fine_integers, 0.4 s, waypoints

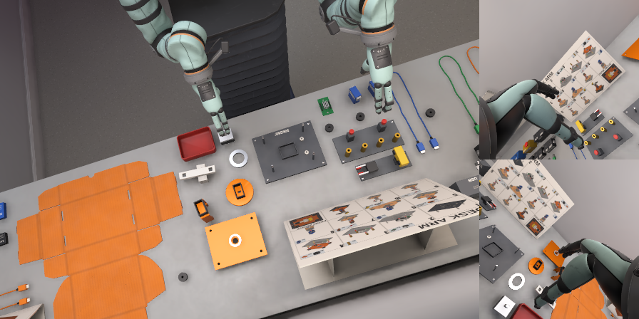R 391 -107 263, 0 0 -100, 100 0 0, 81, tips 13 -10 103, 20 89 104, 5 90 105. L 492 230 350, 0 0 -100, -100 0 0, 81, tips 13 10 103, 18 -89 104, 3 -90 105. Base. Camera 854 -46 1124, -36 -5 -93, 26 95 -15
39122,-10720,26304,-22203,-22202,29,8060,1265,-1034,10330,1994,8887,10433,531,8960,10529,49207,22979,34991,22204,-22202,-31,8060,1272,1032,10332,1783,-8903,10426,341,-8951,10525,0,0,0

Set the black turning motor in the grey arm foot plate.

38225,-10890,23236,-22213,-22210,27,6801,1266,-61,10438,1992,7552,10556,531,7879,10528,49149,23140,34978,22204,-22201,-7,8060,1272,1031,10332,1783,-8903,10426,341,-8951,10525,-7,17,0
